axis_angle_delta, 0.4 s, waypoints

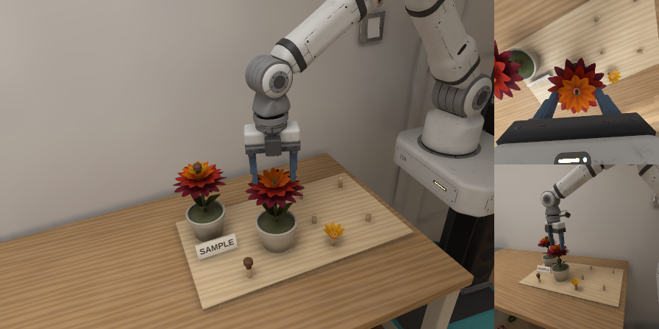R 636 121 1008, 0 0 -100, -96 26 0, 71. Camera 833 745 1449, -19 -83 -53, -96 27 -8

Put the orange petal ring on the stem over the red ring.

position: 0.0 0.0 0.0; gripper: 8.0
